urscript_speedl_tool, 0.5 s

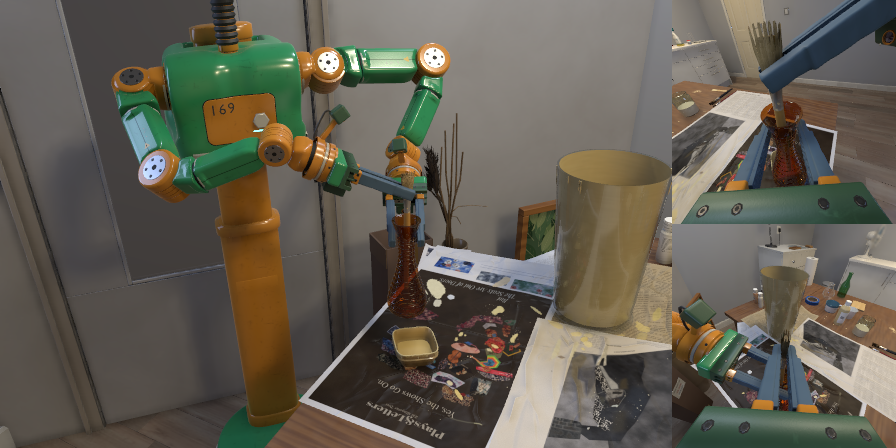R 92 377 885, 89 44 9, 10 -1 -99, 8. L 91 460 875, -8 35 -93, -100 0 8, 37. Camera 673, -3 44 90, 100 6 0

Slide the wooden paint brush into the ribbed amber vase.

speedl(in_tool([-0.041, -0.001, 0.020, 0.00, 0.00, 0.00]), a=5) # right
rq_move(255) # right
speedl(in_tool([0.000, 0.001, 0.000, 0.00, 0.01, 0.00]), a=5) # left
rq_move(185) # left
